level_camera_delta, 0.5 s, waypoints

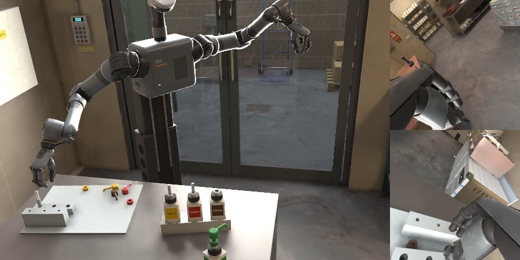R -668 864 1398, 0 100 -1, -46 0 -89, 25, tips 17 26 123, 25 67 124, 6 68 124, -13 40 67. L 464 526 1893, 0 100 0, -87 0 49, 5, tips 17 -36 124, 24 -57 125, 6 -57 125, -13 -40 67. Base. Camera 1906, -3 43 90, 100 7 0

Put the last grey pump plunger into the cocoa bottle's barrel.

R434521514501513500499t500500500i500500500m500500500r500500499 L500500500500500500501t500500500i500500500m500500500r500500500 B500500500
